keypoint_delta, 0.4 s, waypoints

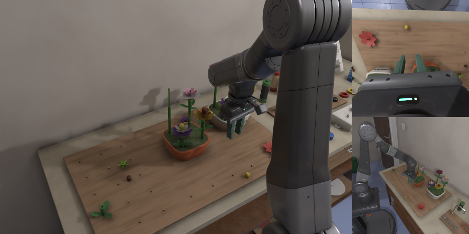R 188 626 742, 0 100 0, -79 -1 -61, 28. Base. Camera 794, 0 60 80, 100 0 0

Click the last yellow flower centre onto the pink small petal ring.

R553604446500499501499500501 B500500500
